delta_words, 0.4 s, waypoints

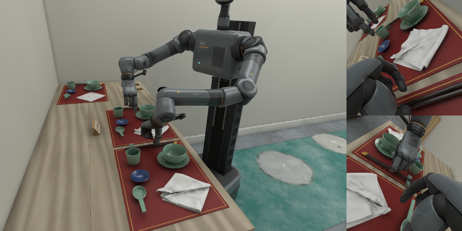R -183 423 985, 0 100 0, 22 0 -97, 36, tips 17 10 124, 27 82 125, 6 43 75, -13 41 66. L -71 508 807, -4 100 -1, 60 2 -80, 12, tips 17 -26 107, 26 -66 109, 6 -43 75, -13 -40 66. Base. Camera 1319, 2 42 91, 100 -5 0

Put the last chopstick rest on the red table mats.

R right 20 up 46 away 20 open 1t500500500i500500500m500500500r500500500 L right 22 up 88 away 19 tipaway 0 open 19t500512503i501485503m500500500r500499499 B500500500
